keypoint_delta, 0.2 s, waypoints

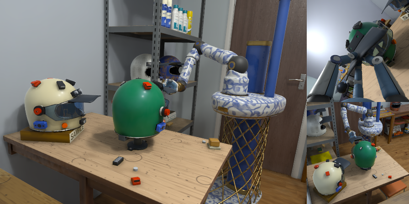R 62 170 1172, -50 -6 -86, -4 100 -4, 0, tips 0 -9 146, 3 4 145, -3 4 146. Base. Camera 429, 1 21 98, 100 -5 0

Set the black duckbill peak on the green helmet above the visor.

R494504491504471499502539498t500526482i473481473m529481472 B500500500
